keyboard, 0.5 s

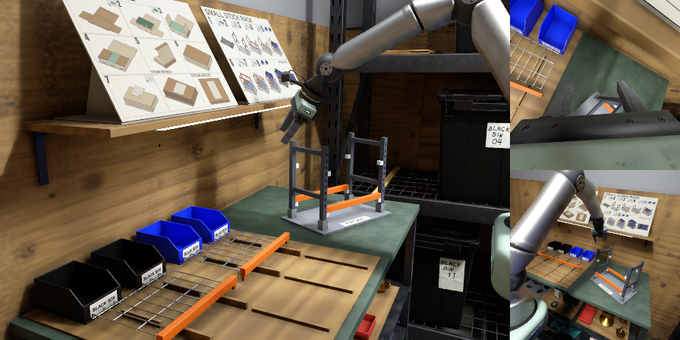R 85 184 1279, -50 82 27, 0 -31 95, 69. Base. Camera 1319, 0 22 97, 100 0 0

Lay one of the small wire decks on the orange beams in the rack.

> a58 f65 s82 k7 e8 j11
